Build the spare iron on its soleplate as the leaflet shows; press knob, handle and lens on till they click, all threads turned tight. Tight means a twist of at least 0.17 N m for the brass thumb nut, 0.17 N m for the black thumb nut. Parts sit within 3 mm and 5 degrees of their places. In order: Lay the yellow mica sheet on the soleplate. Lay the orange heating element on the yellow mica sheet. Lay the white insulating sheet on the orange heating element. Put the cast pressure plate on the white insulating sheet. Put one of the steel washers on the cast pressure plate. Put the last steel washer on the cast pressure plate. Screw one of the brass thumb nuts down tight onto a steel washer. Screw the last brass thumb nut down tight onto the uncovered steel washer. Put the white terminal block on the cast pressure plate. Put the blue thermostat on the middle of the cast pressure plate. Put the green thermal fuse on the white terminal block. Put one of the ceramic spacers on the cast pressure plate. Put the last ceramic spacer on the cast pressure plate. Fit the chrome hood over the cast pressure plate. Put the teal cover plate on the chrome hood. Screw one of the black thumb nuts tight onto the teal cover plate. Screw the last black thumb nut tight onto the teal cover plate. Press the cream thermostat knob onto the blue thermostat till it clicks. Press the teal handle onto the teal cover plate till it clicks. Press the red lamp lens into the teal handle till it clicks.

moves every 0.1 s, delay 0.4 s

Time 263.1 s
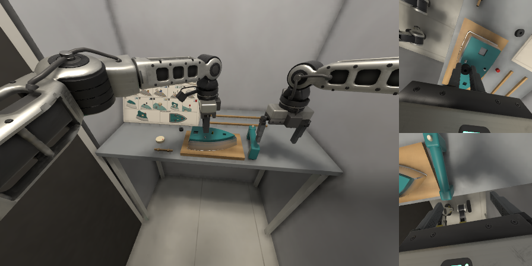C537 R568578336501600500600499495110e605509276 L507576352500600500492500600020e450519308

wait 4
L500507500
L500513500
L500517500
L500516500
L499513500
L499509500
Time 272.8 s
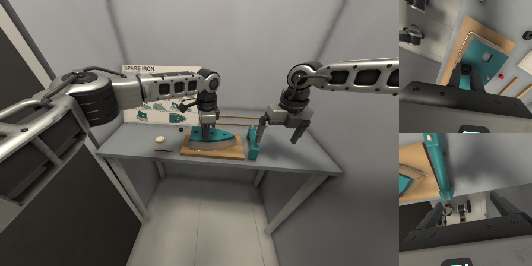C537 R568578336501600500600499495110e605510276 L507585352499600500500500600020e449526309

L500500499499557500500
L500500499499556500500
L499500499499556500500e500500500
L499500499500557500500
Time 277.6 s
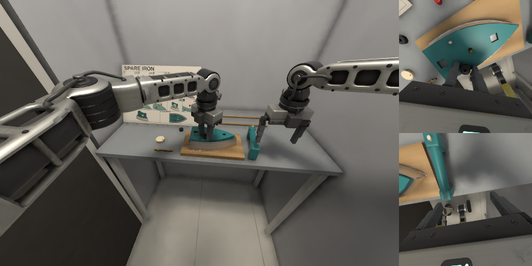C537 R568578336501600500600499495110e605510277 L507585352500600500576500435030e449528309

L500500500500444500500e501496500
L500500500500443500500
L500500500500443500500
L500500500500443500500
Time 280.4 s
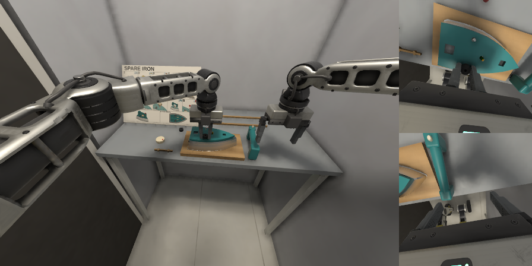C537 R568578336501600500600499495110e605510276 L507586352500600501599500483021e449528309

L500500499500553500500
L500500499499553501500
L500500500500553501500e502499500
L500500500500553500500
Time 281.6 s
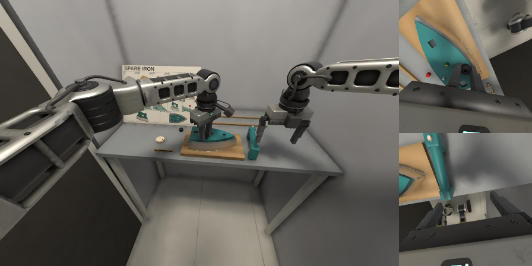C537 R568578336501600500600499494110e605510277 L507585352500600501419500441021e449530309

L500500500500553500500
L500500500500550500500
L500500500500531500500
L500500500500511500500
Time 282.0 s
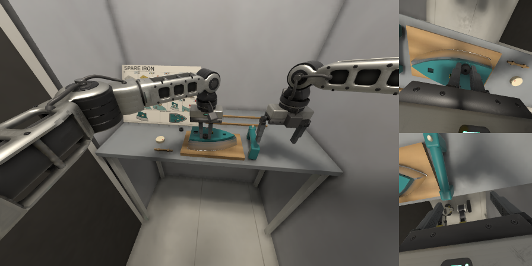C537 R568578336501600500600499494110e605509276 L507585352500600501401500515021e449530309

hold
hold
L500500500500477500510
L500500500500454500509e501496500
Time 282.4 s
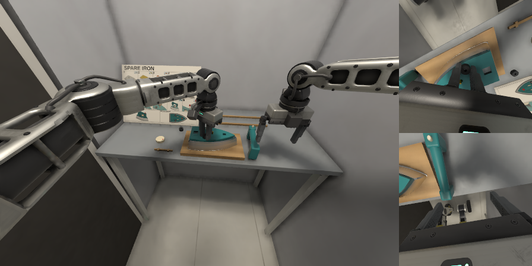C537 R568578336501600500600499494110e605509276 L507585352500600501431499572021e449530309

L500500499500444500500
L500499500500443500500
L500500500500443500500
L500500500500444500500e500499500
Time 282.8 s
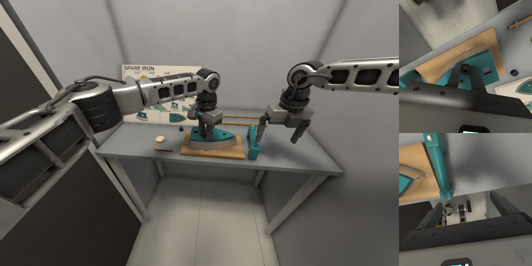C537 R568578336501600500600499494110e605509276 L507585352500600501423499564031e449531309

L500500500500444500500
L500500500500443500500e501496500
L500501500500443500500
L500499500500443500500
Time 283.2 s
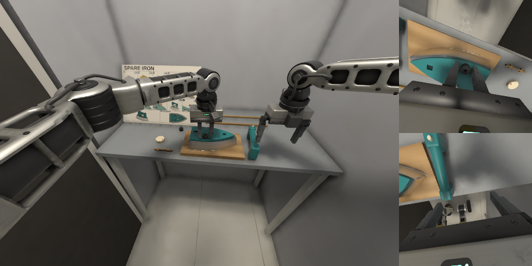C537 R568578336501600500600499495110e605509276 L507585352500600500401500487030e449530309

L500499500500444500500
L500500500500444500500e501496500
L500500500500443500500
L500500500500443500500
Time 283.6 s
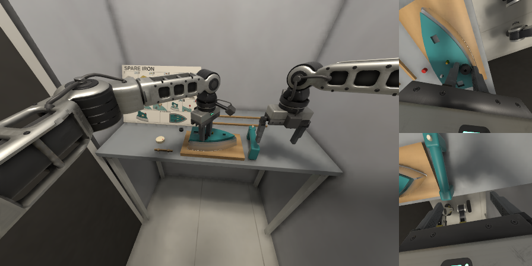C537 R568578336501600500600499495110e605510277 L507586352500600500443500418030e449529309

L500501500500443500500
L500500500500443500500
L500499500500444500500e501495500
L500500500500444500500
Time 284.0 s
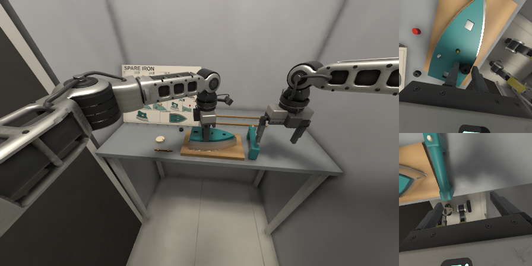C537 R568578336501600500600499495110e605510277 L507585352500600500523501403030e449528309

L500500500500443500500
L500501500500443500500
L500500500500444500500e501496500
L500500500500444500500
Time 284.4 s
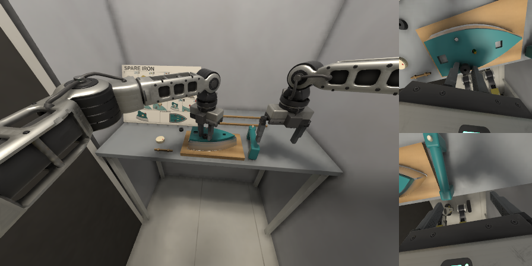C537 R568578336501600500600499494110e605510277 L507585352500600500588500452030e449528309

L500499500501443500500
L500500500501443500500
L500500500500443500500
L500500500500443500500e502496500
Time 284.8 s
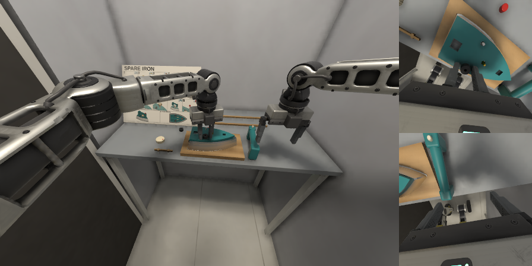C537 R568578336501600500600499495110e605510277 L507586352500600500594500533030e449528309

L500500500500444500500
L500500500500448500500
L500500500500467500500
L500500500500487500500
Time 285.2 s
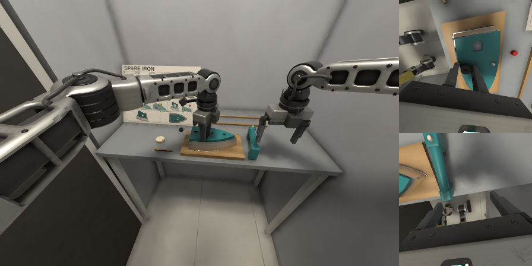C537 R568578336501600500600499494110e605510277 L507585352500600500538500592030e449527309

hold
hold
L500500500500524500486e499497499
L500500500500547500500
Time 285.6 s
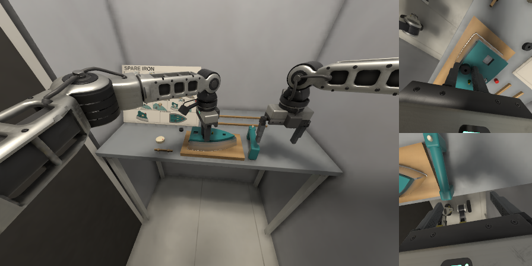C537 R568578336501600500600499494110e605510277 L507585352500600500470500595030e450526309

L500500500500556500500
L500500500500556500500
L500500500500557500500e501501501
L500500500499557500500
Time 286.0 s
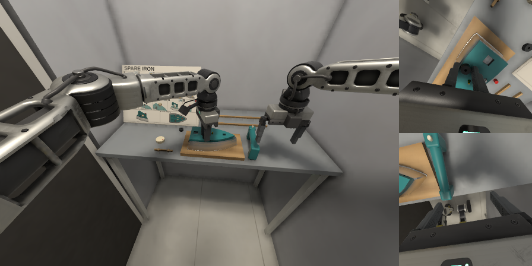C537 R568578336501600500600499495110e605510277 L507585352500600500481500598025e449526309

L500500500499557500500
L500500500500557500500
L500500500500556500500e500499500
L500500500500556500500
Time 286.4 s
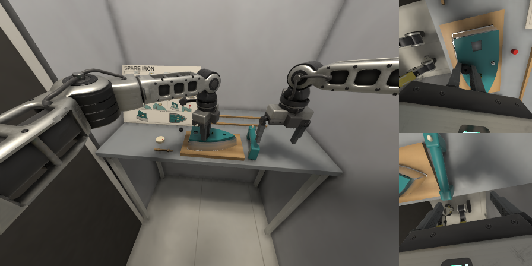C537 R568578336501600500600499494110e605510277 L507585352500600501559500580021e449527309

L500500500500557500500
L500500500500557500500
L500500500500557500500e500499500
L500500500500557500500
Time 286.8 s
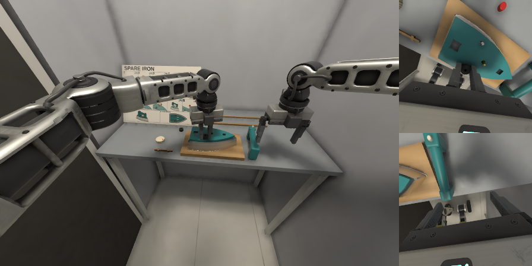C537 R568578336501600500600499495110e605510277 L507586352500600500600500510021e449528309

L500500500500557501500
L500499500500556501500
L500499500500556500500e501501501
L500499500499557500500
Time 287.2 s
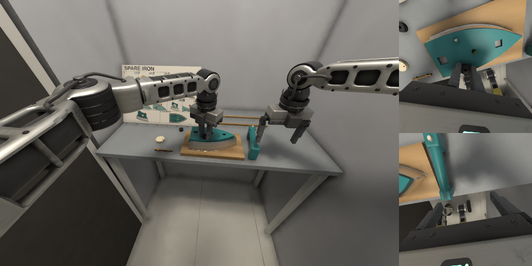C537 R568578336501600500600499494110e605510277 L507585352500600501574500433021e449529309

L500499500499557500500
L500499500500557500500e500499500
L500499500500557500500
L500499500500556500500
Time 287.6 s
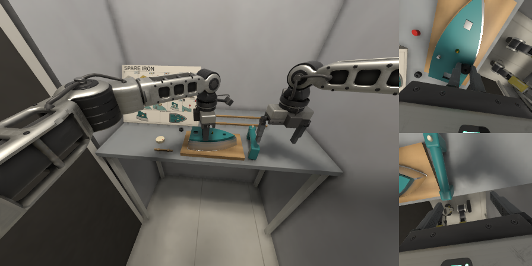C537 R568578336501600500600499494110e605510276 L507586352500600501500501400021e449530309

L500499500500556500500
L500499500500557500500e500498500
L500499500500557500500
L500499500500557500500
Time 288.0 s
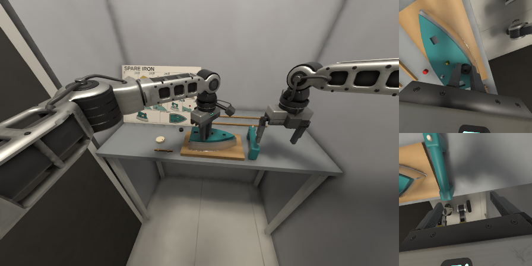C537 R568578336501600500600499495110e605510277 L507586352500600500425500434021e449530309

L500499500500557500500
L500499500500553500500e500498500
L500499500500533500500
L500499500500512500500
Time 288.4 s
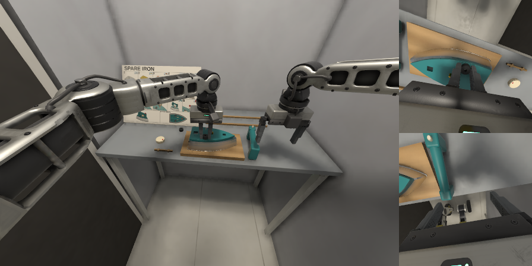C537 R568578336501600500600499494110e605510277 L507586352500600501401500511021e449530309

hold
hold
hold
hold
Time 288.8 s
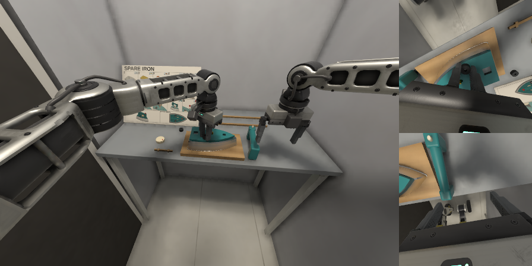C537 R568578336501600500600499494110e605510277 L507586352500600501431499572021e449530309

hold
L500498500
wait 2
L500498500500477500510
L500498500500454500500
L500498500500444500500
L500501499500444500500e500499500
L500501499500443500500
L500500500500443500500e501498500
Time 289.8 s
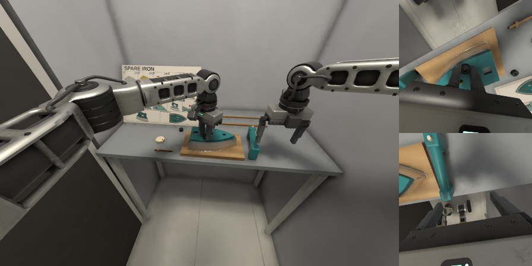C537 R568578336501600500600499495110e605510276 L507586352500600501423499564026e449531309

L500501500500443500500
L500500500500444500500e501496500
L500500500500444500500
L500500500500443500500
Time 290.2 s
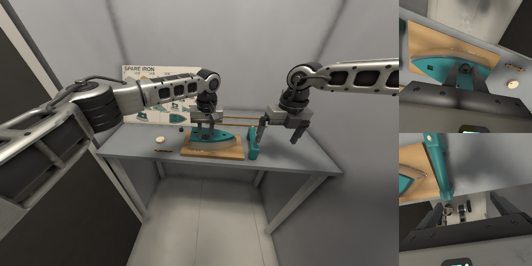C537 R568578336501600500600499494110e605510277 L507585352500600501401500487031e449531309

L500500500500443500500
L499500500500443500500e499499500
L500500500500444500500
L500500500500444500500e501496500
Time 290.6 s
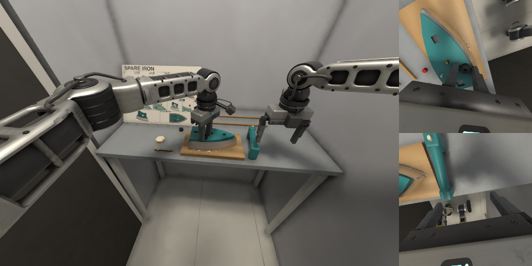C537 R568578336501600500600499495110e605510277 L507585352500600500443500418031e449529309

L500500500500443500500
L500499500501443500500
L500500500500444500500
L500501500500444500500e501498500
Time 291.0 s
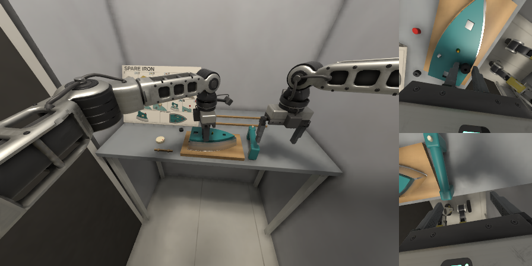C537 R568578337501600500600499494110e605510277 L507585352500600500523500403031e449530309

L500500500500443500500
L500499500500443500500
L500500500500443500500e501498500
L500501500500443500500
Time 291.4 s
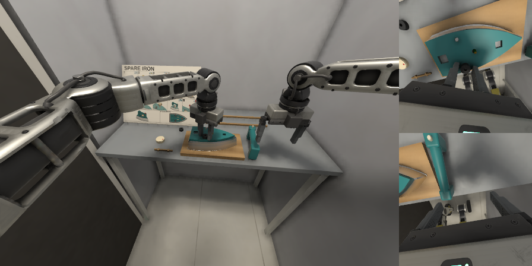C537 R568578336501600500600499495110e605510277 L507585352500600500588501452031e449529309

L500500500501444500500
L500500500501444500500e500496500
L500500500500443500500
L500499500500443500500
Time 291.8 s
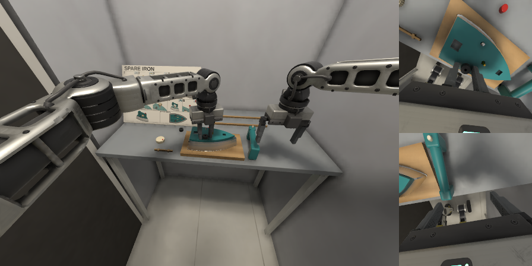C537 R568578336501600500600499494110e605510277 L507585352500600500594500533031e449528309

L500500500500443500500e500496499
L500500500500447500500
L500500500500467500500
L500500500500488500500
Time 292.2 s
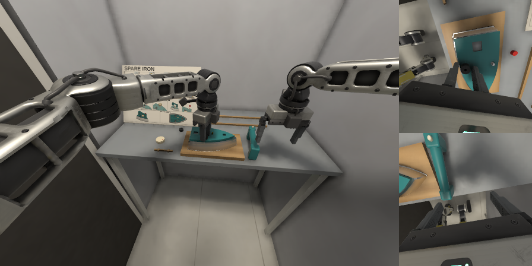C537 R568578336501600500600499494110e605510277 L507586352499600500539500592031e449527309

hold
hold
hold
hold
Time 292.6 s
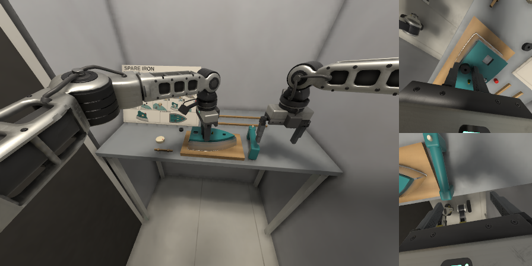C537 R568578336501600500600499495110e605510277 L507585352500600500470500595031e450526309

hold
L500501500
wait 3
L500500500500523500485
L500500500500546500500
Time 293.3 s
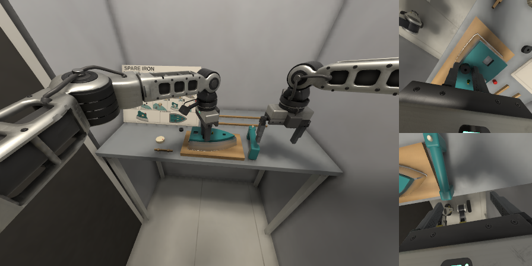C537 R568578336501600500600499494110e605510277 L507585352500600500469500595031e450526309

L500500500500556500500e499502500
L500500500500556500500
L500500500500556500500
L500500500500557500500e499501500
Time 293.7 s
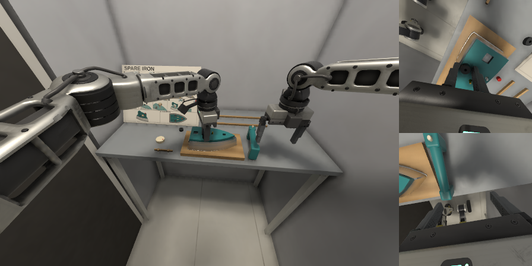C537 R568578336501600500600499495110e605510277 L507585352500600500491500600031e450526309

L500500500499557500500
L500500500499557500500
L500500500500556500500e499500500
L500500500500556500500
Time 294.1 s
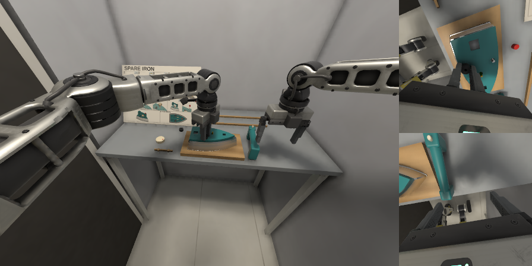C537 R568578336501600500600499495110e605510277 L507585352499600501567500574020e449528309

L500500500500557500500
L500500500500557500500
L500500500499556500500e499500499
L500500500499556500500
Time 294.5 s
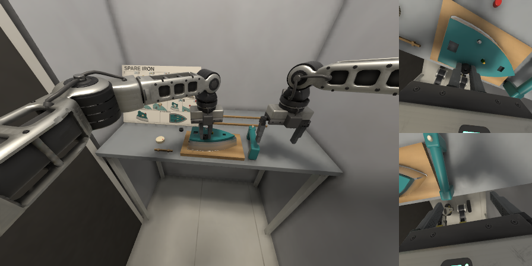C537 R568578336501600500600499494110e605510277 L507586352500600501600500500020e449528309

L500500500500557500500
L500500500500557500500
L500500500500557500500e500499500
L500500500500557500500
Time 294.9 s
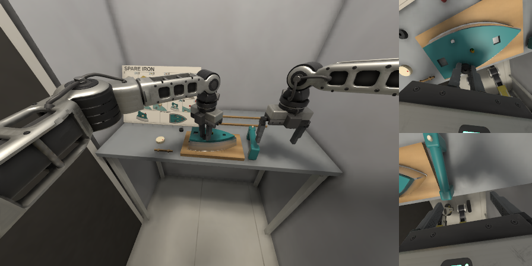C537 R568578336501600500600499495110e605510277 L507586352500600500567501426020e449529309

L500500500499556500500
L500500500500556500500
L500500500500557500500e502499501
L500499500500557500500
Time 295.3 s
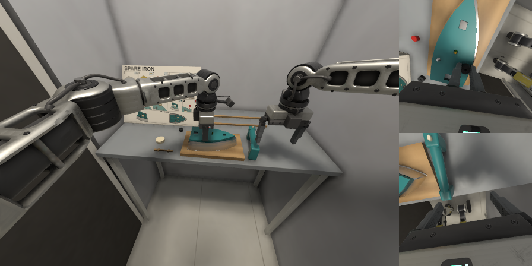C537 R568578336501600500600499495110e605510277 L507586352500600501489501401020e449530309

L500499500500557500500
L500499500500556500500
L500499500500556500500e501497500
L500499500500557500500
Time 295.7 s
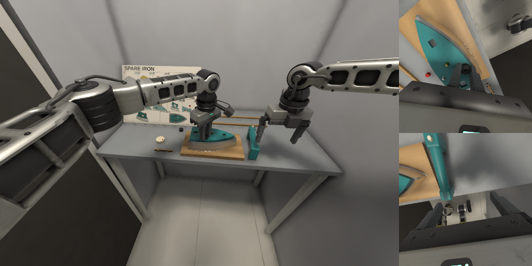C537 R568578336501600500600499494110e605510277 L507586352500600500419500441020e449530309

L500499500500557500500
L500499500500553500500
L500499500500533500500
L500499500500512500500
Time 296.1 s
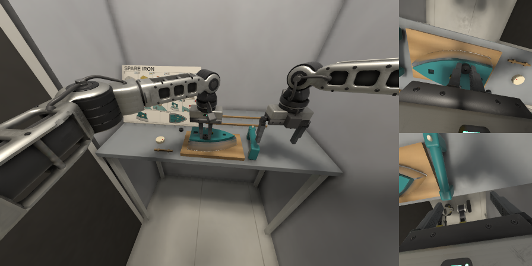C537 R568578336501600500600499495110e605509277 L507586352500600500402500520020e449530309

hold
hold
hold
hold
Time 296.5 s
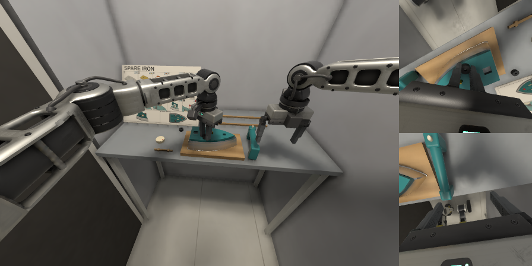C537 R568578336501600500600499494110e605510276 L507586352500600500431499572020e449531309

hold
L500498500
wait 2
L500498500500478500510e501495500
L500498500500456500500
L500499499500447500500
L500501499500447500500
L499501500500447500500e500498500
L500501500500447500500
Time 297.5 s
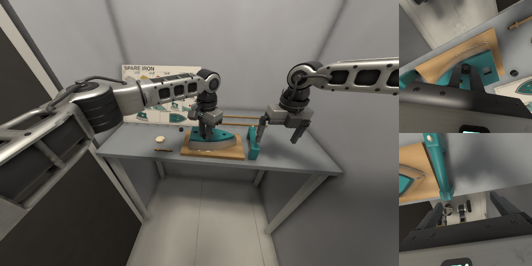C537 R568578336501600500600499495110e605510276 L507585352500600501423499564030e449530309

L500500500500446500500
L500500500500446500500
L500500500500447500500e500499500
L500500500500447500500
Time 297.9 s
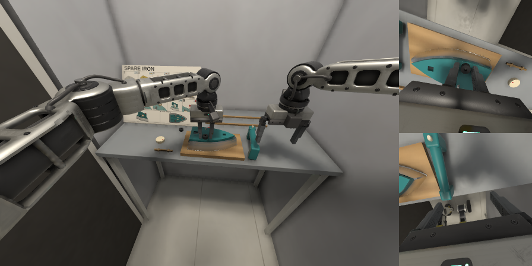C537 R568578336501600500600499495110e605510277 L507585352500600501400500491030e449530309

L500500500500446500500e501496500
L500501500500446500500
L500499500500447500500
L500499499500447500500
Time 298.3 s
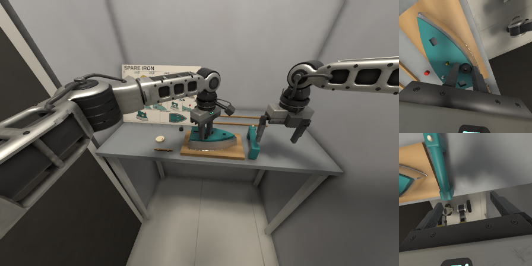C537 R568578336501600500600499494110e605510276 L507585352500600500436500423030e449530309

L500500500500446500500e500499500
L500501500500446500500
L500500500500446500500e501495500
L500500500500450500500
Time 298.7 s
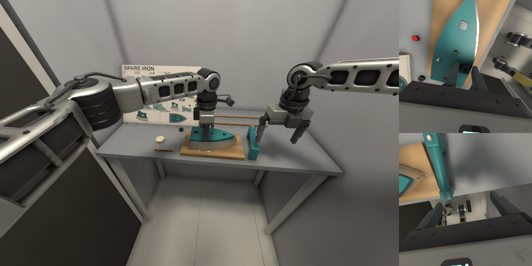C537 R568578336501600500600499495110e605510277 L507585352500600500510500401030e449529309

L500499500500469500500
L500500500500489500500
L500500500500498500500
hold
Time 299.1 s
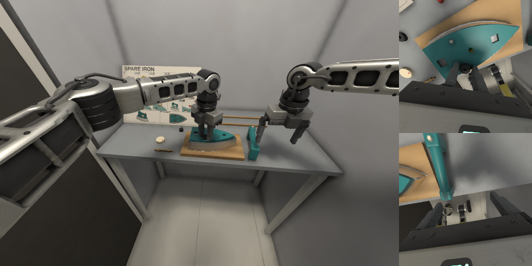C537 R568578336501600500600499494110e605510277 L507586352500600500578500438030e449529309

hold
hold
hold
L500501500
